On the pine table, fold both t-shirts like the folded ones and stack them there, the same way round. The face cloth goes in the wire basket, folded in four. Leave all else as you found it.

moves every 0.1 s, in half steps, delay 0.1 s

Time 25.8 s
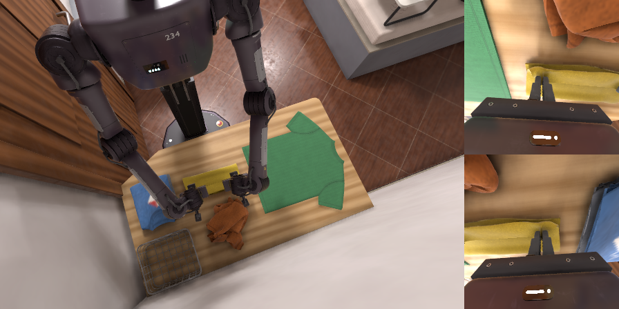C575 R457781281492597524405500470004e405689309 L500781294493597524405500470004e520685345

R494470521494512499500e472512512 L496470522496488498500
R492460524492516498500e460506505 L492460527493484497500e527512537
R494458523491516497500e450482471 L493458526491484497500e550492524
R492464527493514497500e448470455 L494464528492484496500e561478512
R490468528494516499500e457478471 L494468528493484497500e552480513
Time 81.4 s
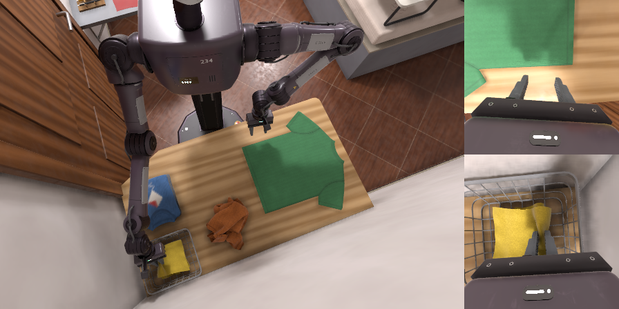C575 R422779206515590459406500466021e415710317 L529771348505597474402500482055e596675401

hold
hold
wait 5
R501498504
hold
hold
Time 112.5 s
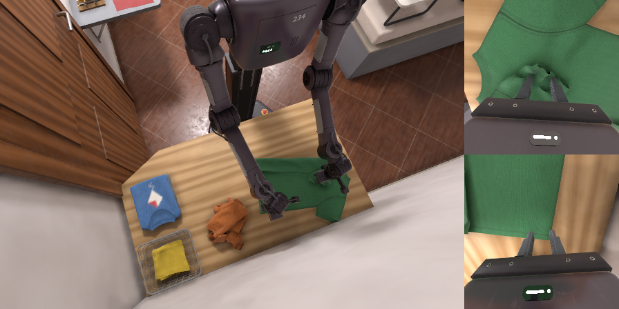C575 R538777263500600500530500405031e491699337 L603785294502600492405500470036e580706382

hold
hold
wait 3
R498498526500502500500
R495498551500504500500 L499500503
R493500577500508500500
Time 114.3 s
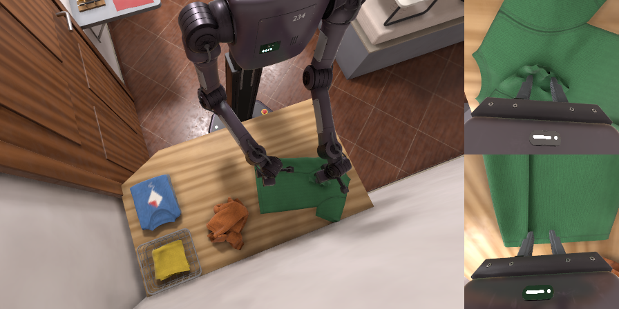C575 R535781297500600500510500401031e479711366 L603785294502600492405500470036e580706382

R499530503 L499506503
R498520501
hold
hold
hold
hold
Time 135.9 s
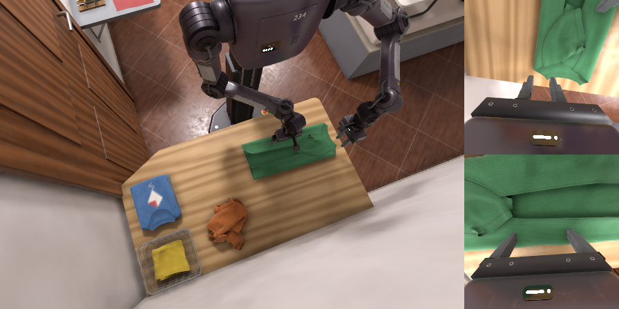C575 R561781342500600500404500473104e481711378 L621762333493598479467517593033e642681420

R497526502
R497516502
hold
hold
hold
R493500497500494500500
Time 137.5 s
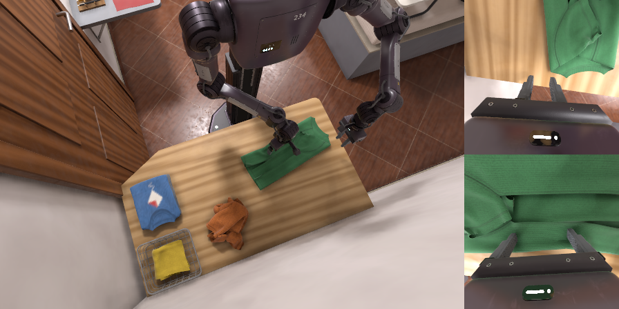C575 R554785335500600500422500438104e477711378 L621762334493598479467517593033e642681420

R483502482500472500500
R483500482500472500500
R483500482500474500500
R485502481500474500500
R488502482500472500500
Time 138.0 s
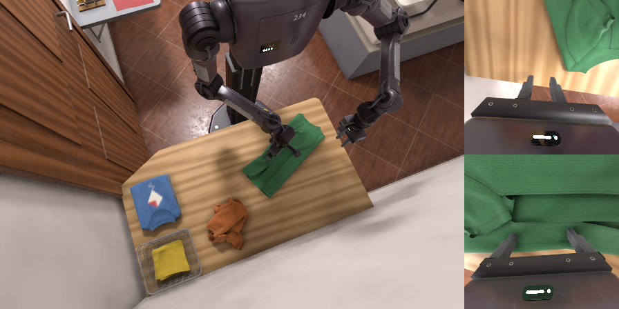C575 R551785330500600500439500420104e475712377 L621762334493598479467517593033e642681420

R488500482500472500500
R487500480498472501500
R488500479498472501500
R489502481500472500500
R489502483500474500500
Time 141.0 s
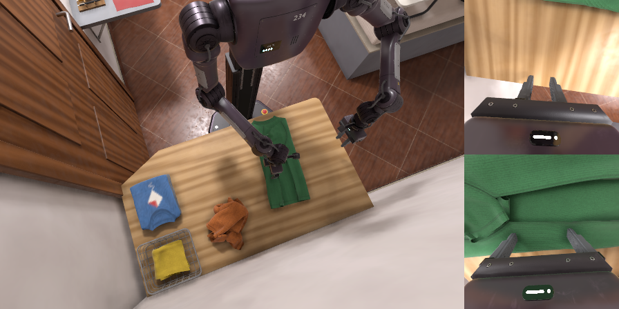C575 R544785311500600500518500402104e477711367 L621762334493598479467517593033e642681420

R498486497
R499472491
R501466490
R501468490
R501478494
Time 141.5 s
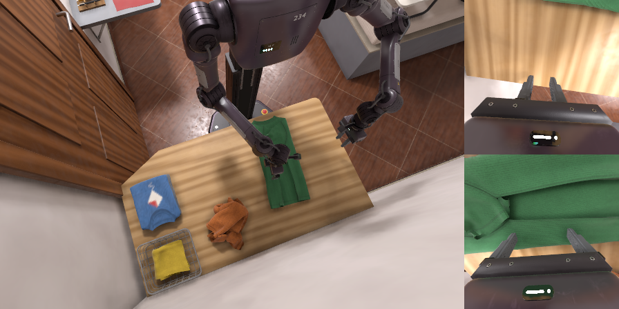C575 R544781309500600500518500402104e478711368 L621762333493598479467517593033e642681420

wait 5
R497500502
hold
hold
hold
B501503495
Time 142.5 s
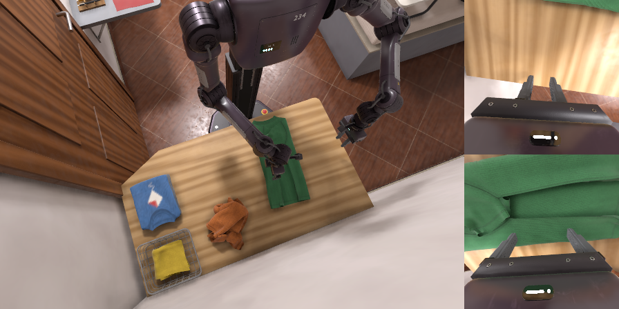C575 R544778309500600500518500402104e478711368 L621762333493598479467517593033e642681420

B502509481
B504517465
B505520458
B505518464
R498498501 B503510480
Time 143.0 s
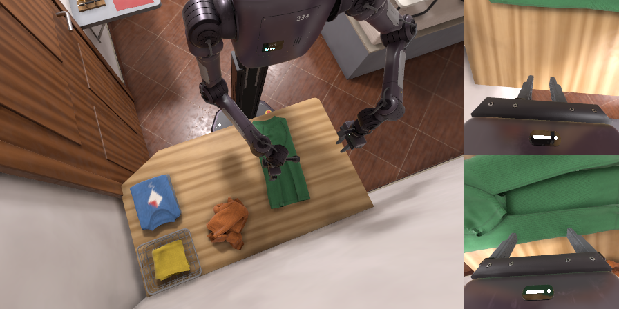C575 R541778308500600500509500400104e481711373 L620762325491598480475517595033e648681410

hold
hold
hold
hold
hold
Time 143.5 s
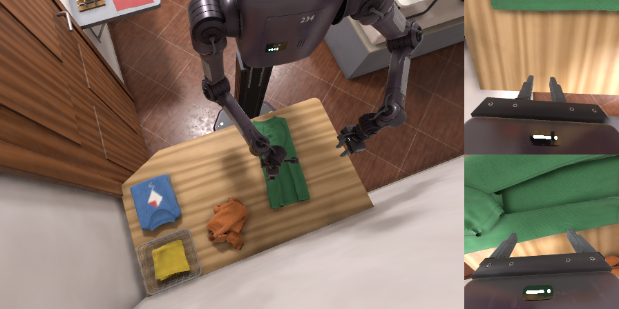C575 R540778307500600500505500400104e482711375 L619761322490598480479517596033e651681405

hold
hold
hold
hold
hold
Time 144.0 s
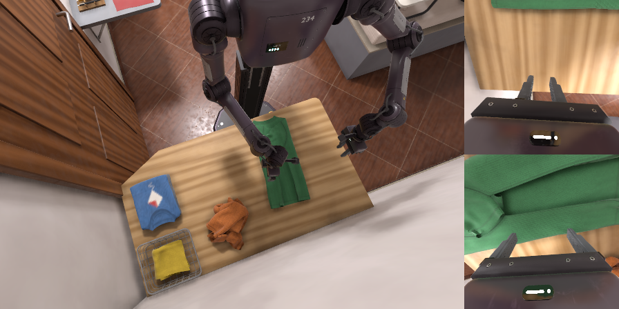C575 R541778307500600500505500400104e482711375 L620762322490598480478517596033e651681405

L499500498
L502502484496498498500
L506502465491498494500e486518490
L510504446487496492500e478528486
L517508431485492488500e472534480
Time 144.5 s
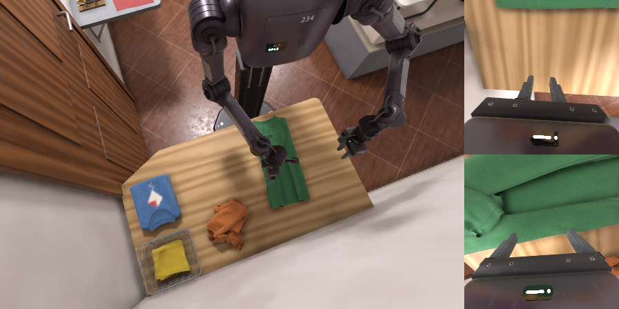C575 R540778307500600500505500400104e482711375 L620762318492597477478520595033e650683404

L522510421484490484500e463540474
L525512418485488481500e454544471
L523514422489486481500e445546467
L515514432495484482500e436546461
L500510442502486484500e429546458
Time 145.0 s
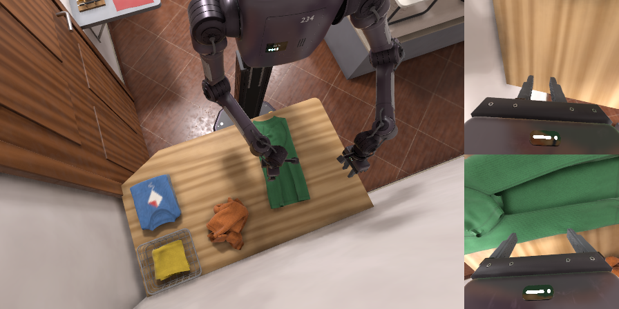C575 R540778307500600500505500400104e482711375 L627766297509594466473535590033e638694397

L484506451505490489500e422542456
L463504459509496496500e418534456
L447502468514500503500e415528456
L434500477516504509500e415522456
L423500486516506513500e417514462
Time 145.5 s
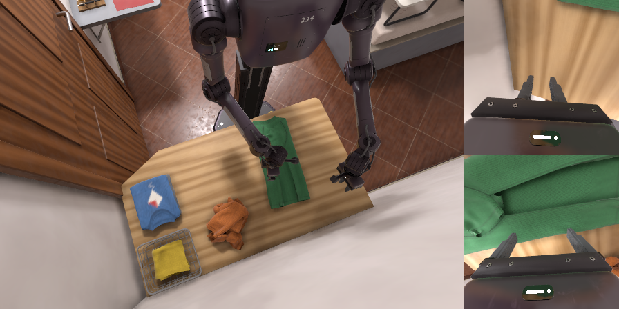C575 R540778307500600500505500400104e482711375 L621769284516595474469530590033e617704386

L419500494517508518500e421506464
L416500500518510519500e427500467
L418500507515510519500e435498471
L423498508512510518500e444496477
L436498509511510517500e453494481
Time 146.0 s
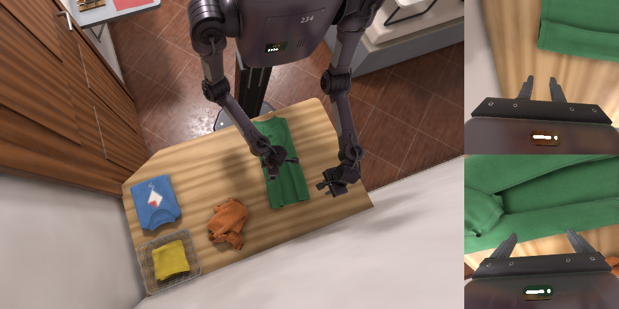C575 R540778307500600500505500400104e482711375 L599769282498599489473510596033e595706377

L450496507509508513500
L466496506506506508500
L482498505503504505500
hold
L499498503
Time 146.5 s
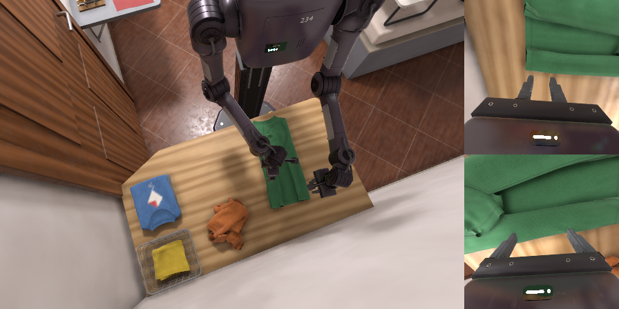C575 R540778307500600500505500400104e482711375 L587769283486599497480500598033e587705374

hold
hold
R500492486501498497492 L499500498
R500486464501494494500 L497500495
R501482444502490492500 L496502491
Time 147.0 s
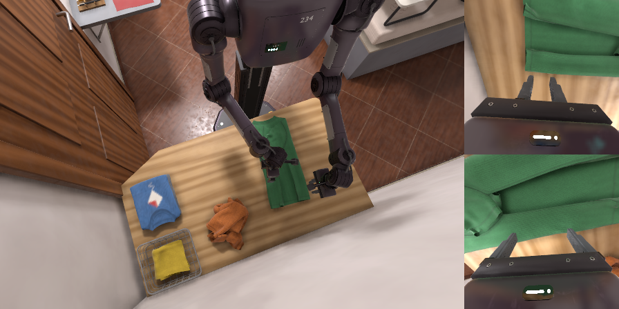C575 R540777305502600500507500400104e483711374 L587769283486599497480500598033e587705374

R502482431501488490500 L494506484
R505488425499486488500 L492510484499498498500
R508492425499486488492 L490512485
R513496429501490490500 L490514485
R517502431500494493492 L490518485
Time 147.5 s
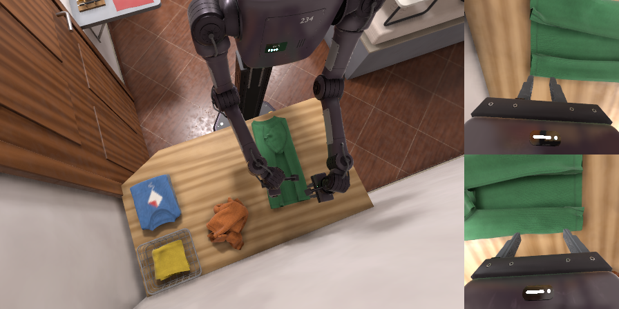C575 R542774285511599503519500402088e492708362 L585772278487599497479500598033e588703370

R520512432 L490524485
R516522434499500498492 L489530483
R512522446 L488526486
R510518465498500501492 L492518491
R504508485 L496508498
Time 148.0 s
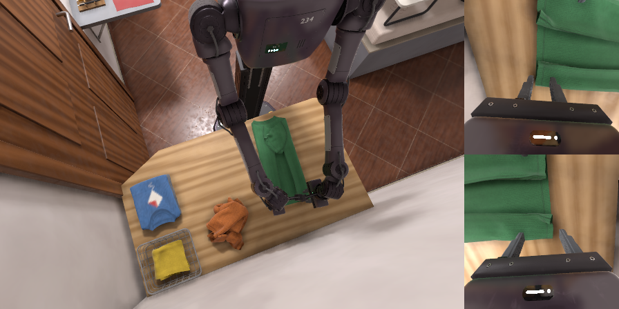C575 R547779267514599504521501402066e497698342 L582780274487599497479500598033e589699363

R499500498498500501492
L498496504
R498498504499500498492
hold
R498498501500500500492
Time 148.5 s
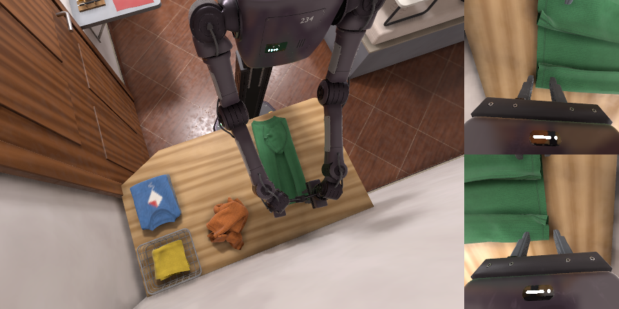C575 R547780266514599503521500402048e498695338 L581780274487599497479500598033e589699362

hold
R501498504500500500492
R499498506
hold
L501496504
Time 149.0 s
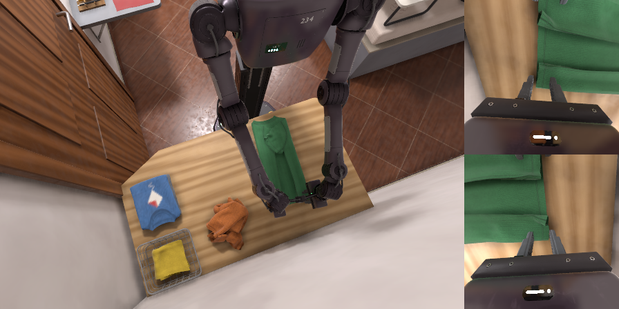C575 R547780266514599503521500402032e499695338 L581780273487599497479500598033e589699362

hold
hold
hold
R499500503 L501502504
R501504504 L500506507
R500508507 L500508507
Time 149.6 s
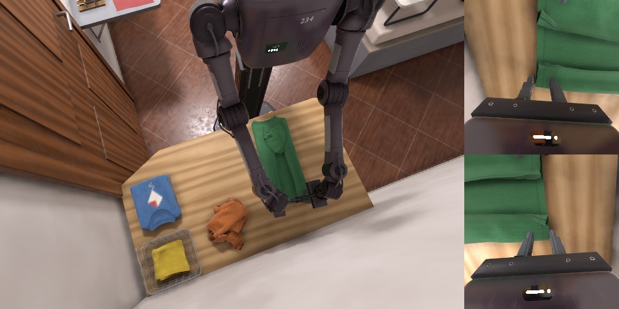C575 R547781266514599503521500402032e499695338 L582781274487599497479500598033e590699362

R500512507 L501512509
R500514507 L501512509
R502512506 L499512510
R501508504500500500497 L500510507500500500497
R499504506500500500509 L500508507500500500508
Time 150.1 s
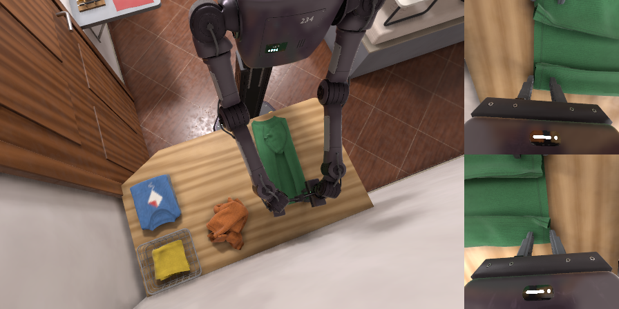C575 R548785267514599503521500402032e499694337 L582785275487599497479500598033e590699362

R499502506
hold
L499500503500500500510
hold
L499500503500500500492
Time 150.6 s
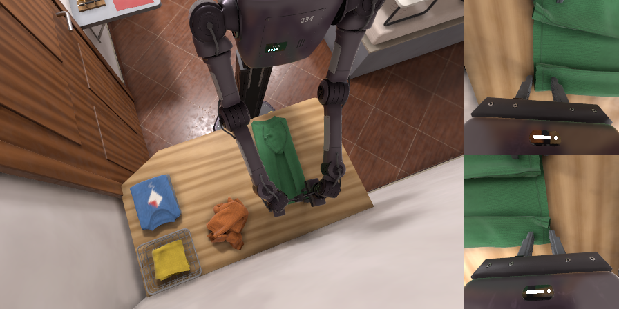C575 R548785267514599503521500402031e500694337 L582785276487599497479500598042e590699362

L499500503500500500492
hold
L499500503498500501496
hold
hold
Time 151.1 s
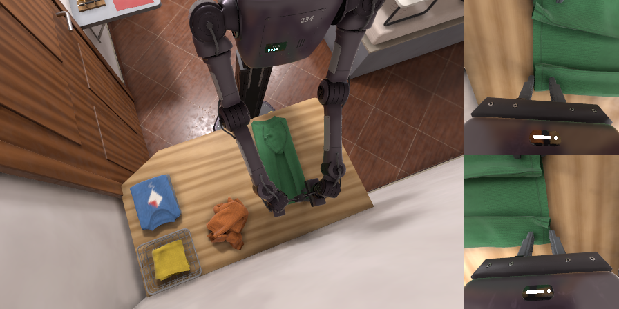C575 R548785267514599503521500402031e500694337 L582785276486599497479500598033e590699362

L499500503500500500497
R499500506500500500492 L499500506500500500492
R498500511 L498500511
R497500517 L497500514
R496500515500500500492 L498498511500500500492
L499500506
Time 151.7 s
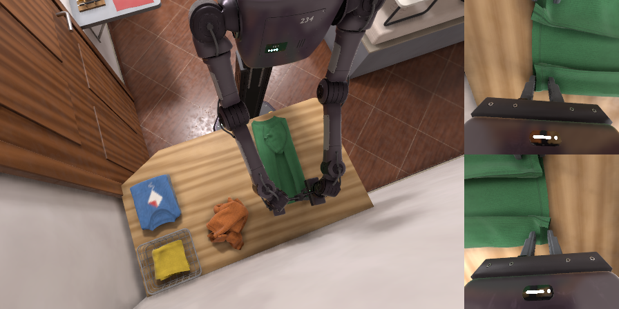C575 R548785268514599503521500402023e499695338 L581785277486599497479500598026e590700364

L501500502500500500497
hold
L499500503
hold
hold
R497500509500500500493 L498500508499500498493
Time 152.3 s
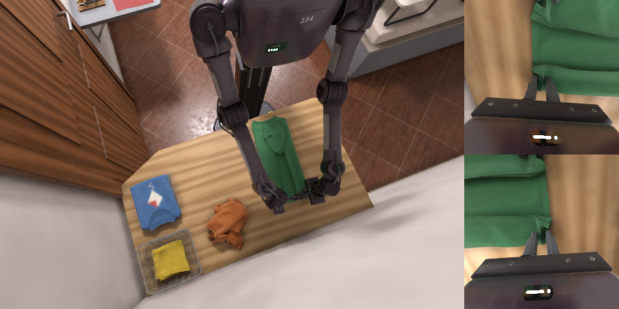C575 R547785269513599503521500402017e498696339 L581785277486599497479500598016e590700364

R496500512 L497500514
R496502512500500500493 L499500513500500500497
hold
R498500504500500500496 L499500503500500500497
hold
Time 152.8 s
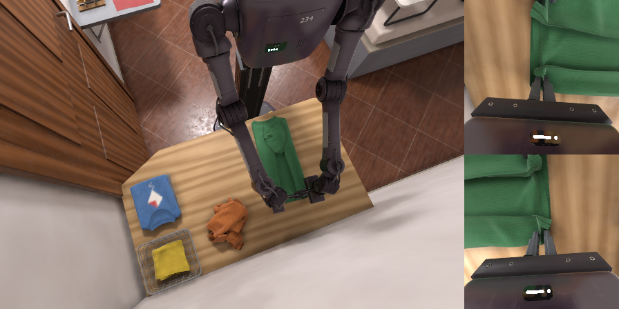C575 R547785270514599503521500402006e498697341 L581785279487599497479500598004e590701366

R498502504500500500497
hold
hold
R496496505497500499500 L499496503496500501500
R497490507492500498500 L501488504492500498500
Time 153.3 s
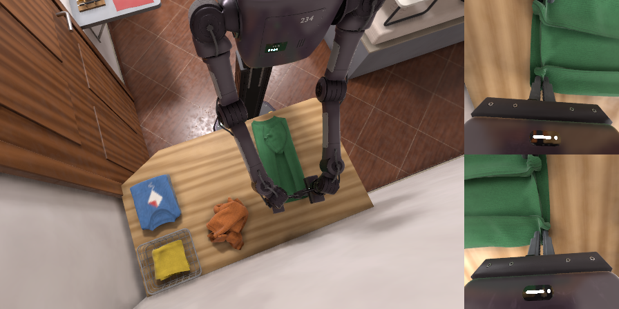C575 R547785270514599502521499402005e498697341 L581785279487599497479501598004e589701366

R498480511486500497500 L502480506486500497500
R499472513483500497500 L500472507482500495500
R498472511481500496500 L499470510481500496500
R499472510482500495500 L500472507483500497500e498514540
R500478507486500497500 L501480504486500497500
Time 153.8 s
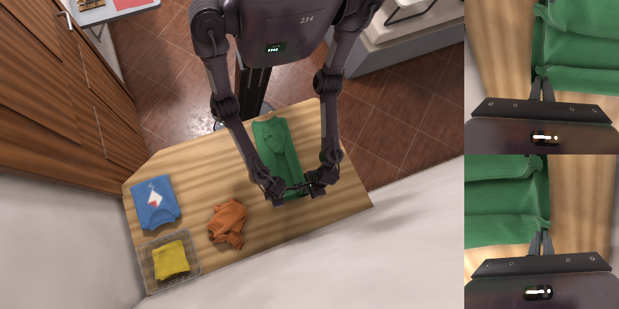C575 R547779273517598488521485403005e491705351 L581779281490598482479515597004e590707378

R501486504489500498500 L498484504489500498500
R499494503
hold
hold
hold
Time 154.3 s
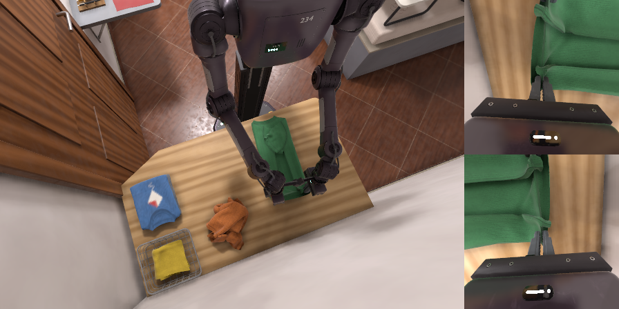C575 R547777273518597482520479404005e487707356 L581777281491597476479521596004e590709383

hold
R499496503
R501496504
hold
hold
hold
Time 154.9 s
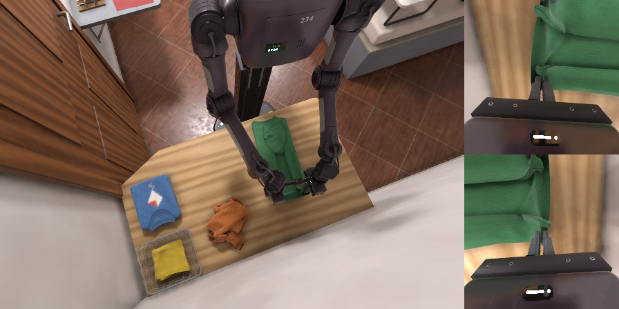C575 R547776273518597482521479404005e487707356 L581777281491597477479521596004e590709383

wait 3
R500488507494500499500 L498488508494500499500
R497476514489502498500 L497476514489500498500
R492466524483502497500 L495466525483500497500
R492460532481500496500 L495460532479500494500
R491462537483500497500 L491460537482500495500
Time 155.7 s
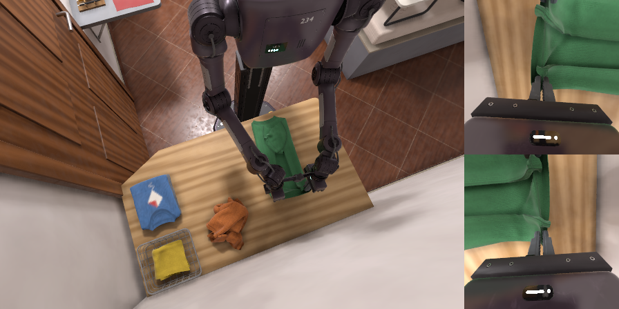C575 R547772276519595475519471406005e482709361 L581772283492595469480528594004e591710391

R491464537486500497500 L489464538485500496500
R491468540486500497500e453502534 L491468540486500497500
R491470544486500497500 L493472543487500499500
R491474547489500498500 L491474547489500498500
R491476547492500498500 L489476548491500497500
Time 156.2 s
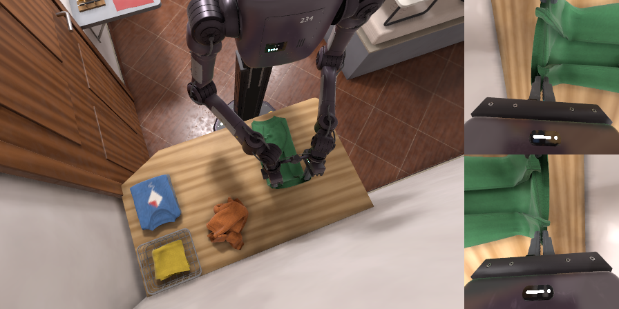C575 R544762287522590462518457411004e467710371 L578763294495590456481543588004e597711408

R490478550492500498500 L489478548492500498500e524490547
R490480550492500498500 L490480550493500500500e524488547
R490484550 L488484551494500499500e532484541
R488486551497500499500 L488486551e536482536
R489488553497500499500 L489488553497500499500e537482533
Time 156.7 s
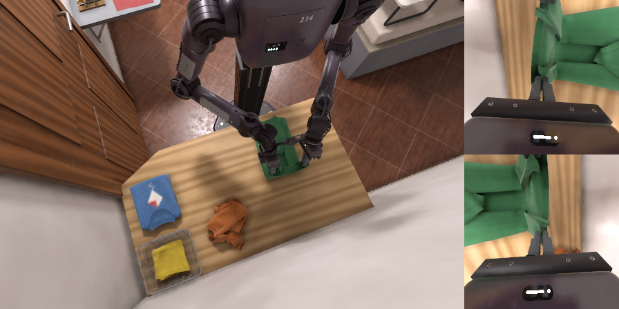C575 R541757300524586455518451415004e453706374 L575757308497586449482549585004e606708421

R489490553497500499500 L489490553497500499500
R489494553 L488494554
R489498553 L489498553
R489500553 L488500551
R489502553 L488502554
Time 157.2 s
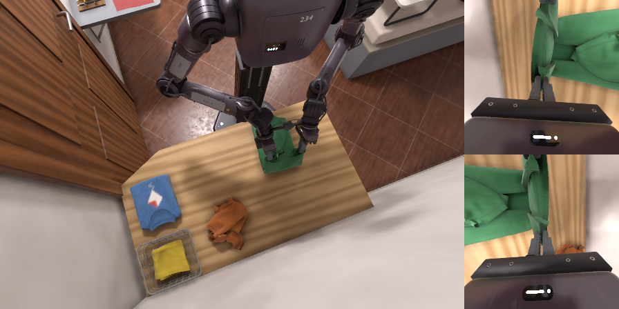C575 R539755315524586454517450415004e442700372 L572755322497586448482550584004e617702430

R489502553503500501500 L489504553502500499500
R488504554 L489504553503500501500
R488508554504500502500 L489508553506500501500
R488512551506500501500 L487512552506500501500
R491514552507500503500 L488516551506500501500e503488519
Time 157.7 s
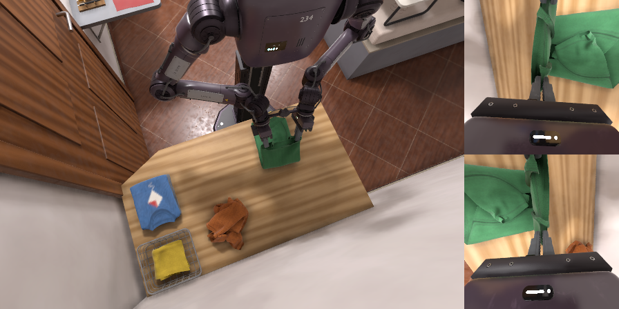C575 R535756329523587456518452414004e437696366 L569756337496587450481548586004e624697434

R490518550507500503500 L490518550507500500500e499488520
R489522548508500502500 L490522550508500502500e499490517
R490526550510500501500e494502528 L491526547508500502500e501490516
R492530546511500502500 L489530545511500502500
R492532542512500504500 L492532542514500503500
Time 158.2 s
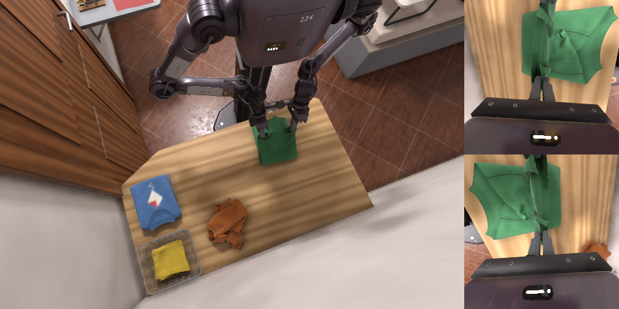C575 R533762343522590463518459411004e435696369 L566762350495590457481542589004e625694439

R493536536514500503500 L493536536514500503500
R495540532516500502500 L492542532514500503500
R495546525518500502500 L492546524518500505500
R496546519519498504500 L495546518521500506500
R496538512518498505500 L499538513519500504500
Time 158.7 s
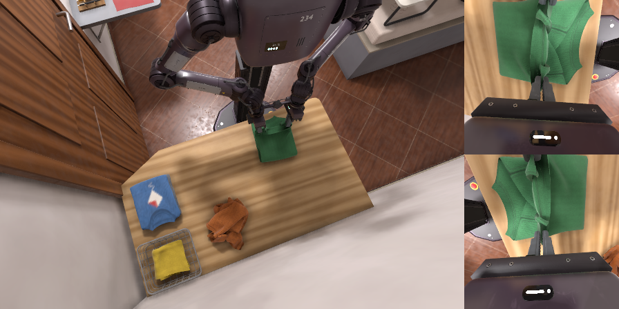C575 R531773351519595476519472406004e436697380 L564773359493595470480528594004e621693442

R497528507514500503500 L500528507514500503500
R498516504 L501514504
R498504504503500501500 L499504503503500501500
hold
hold
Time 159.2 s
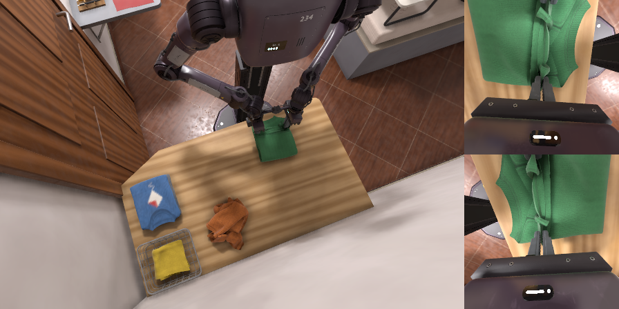C575 R530779353517597486520483404004e439699389 L564780361490597480479518596004e614695444

R500500500
hold
hold
L500500500
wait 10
R501500502500500500519 L498500501500500500520
hold
L501500502
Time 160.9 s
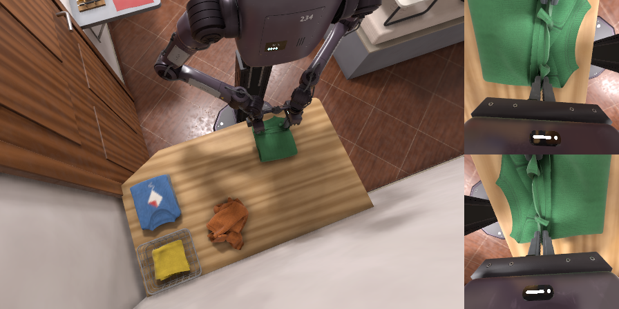C575 R530779353517597486520483404004e439699389 L564780360490597480479518596004e614696444

L501500502
hold
R498498501
hold
R498502508 L497498507
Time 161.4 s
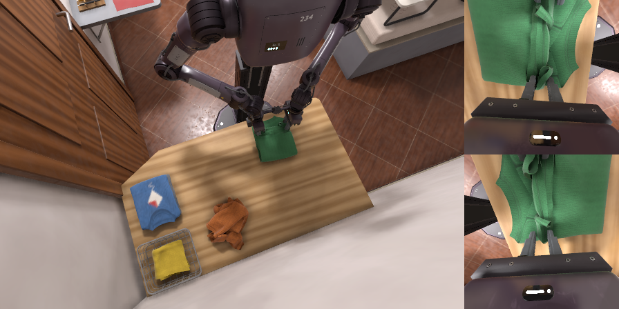C575 R530779353517598486520483404023e439699389 L564780360490597480479518596024e614696444

R497504514 L497498514503500501500
R497504521508500502500 L496496519509500503500
R496504527517500503500 L494494523515500504500
R492504532514500503500 L494494528511500502500
R492502532 L494494531506500501500
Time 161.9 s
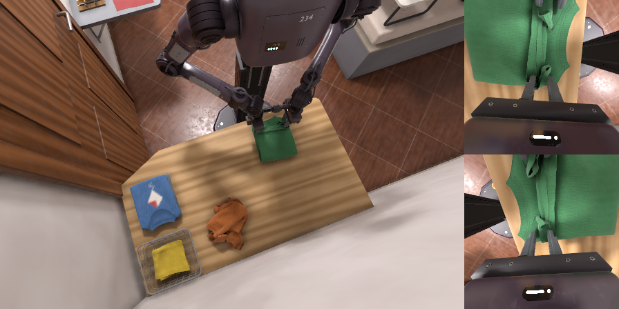C575 R530780358516599494521490403023e441699394 L563779365488598487479510597024e610695446

R494498531509500503500 L494492528510500501500
R494488528517500503500 L493486526517500503500
R494464523513500501500 L495472518512500504500
R495444518504500502500 L497466514
R498460508 L500478507
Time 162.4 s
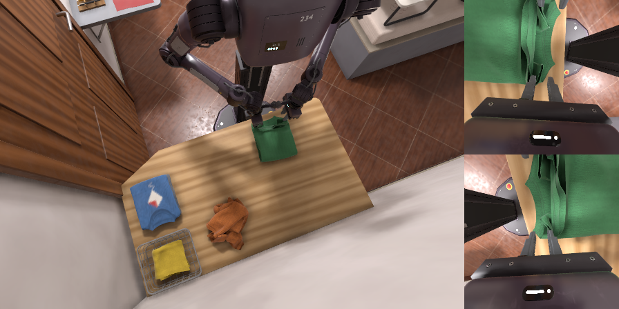C575 R528775365514599503521500402023e444698404 L562774371486599496479501598024e604693451

L499492503
R500500500
hold
L500500500
hold
R500500500
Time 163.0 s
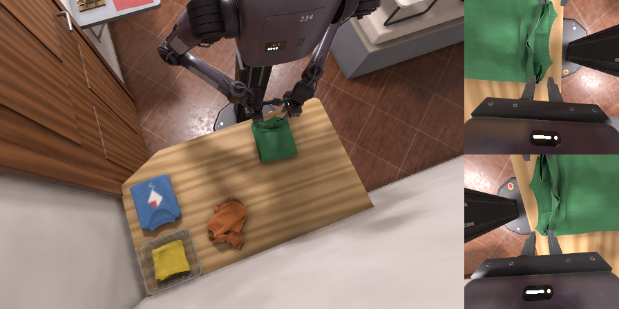C575 R528772366513599503521500402023e443697405 L562772372486599497479500598024e605692452

hold
L500500500
R500500500
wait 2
R502500489 L501500490
R508502476 L504500478
R510502465 L506502465
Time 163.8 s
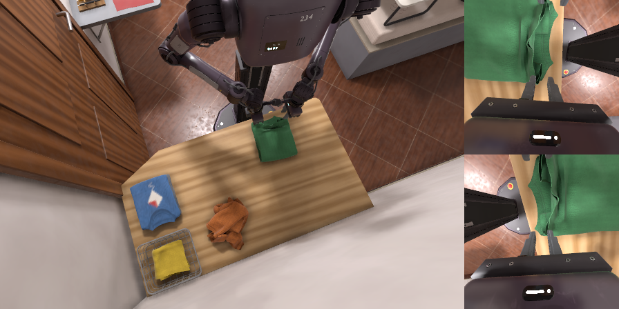C575 R528772365513599503521500402023e444698405 L562772371486599497479500598024e604693452

R512504456 L506504458
R512506456 L507506460
R512508461 L506508465
R509510470 L506510472
R504512478 L501512480
